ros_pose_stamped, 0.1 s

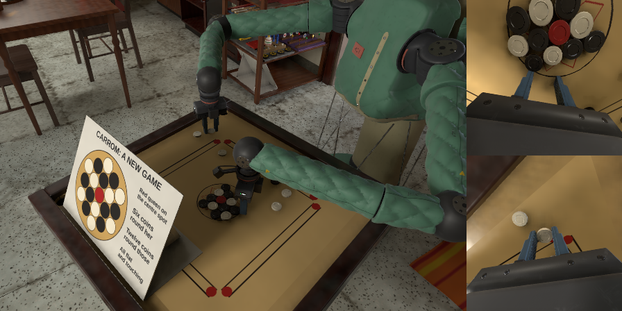R 750 -63 40, -1 -1 -100, -100 0 0, 30. L 769 301 13, 1 0 -100, -60 -80 0, 42. Base. Camera 1083 918 819, -30 -69 -66, -92 38 2
right_pose: {position: {x: 0.7495, y: -0.0628, z: 0.0401}, orientation: {x: 0.706, y: -0.708, z: 0.000, w: 0.004}}
right_gripper: {position: 0.0296}
left_pose: {position: {x: 0.7687, y: 0.3014, z: 0.0134}, orientation: {x: 0.948, y: -0.318, z: 0.003, w: 0.001}}
left_gripper: {position: 0.0417}
base: {forward: 0.0000, left: 0.0000, turn_left: 0.000}

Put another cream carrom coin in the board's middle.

right_pose: {position: {x: 0.7663, y: -0.0081, z: 0.0403}, orientation: {x: 0.733, y: -0.680, z: 0.003, w: 0.001}}
right_gripper: {position: 0.0227}
left_pose: {position: {x: 0.7733, y: 0.2988, z: 0.0141}, orientation: {x: 0.948, y: -0.318, z: 0.004, w: 0.000}}
base: {forward: -0.0001, left: 0.0000, turn_left: 0.000}
